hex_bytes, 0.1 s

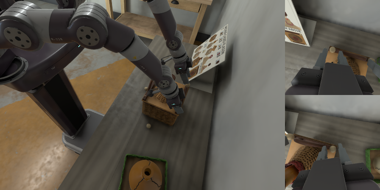R 194 579 367, 48 88 0, -1 0 -100, 38. L 253 559 529, 46 88 -15, -32 0 -95, 38. Base. Camera 766, 3 80 60, 100 -4 0

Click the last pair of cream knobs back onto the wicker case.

7748117D080080080097B7267E97568068057F2974800800800
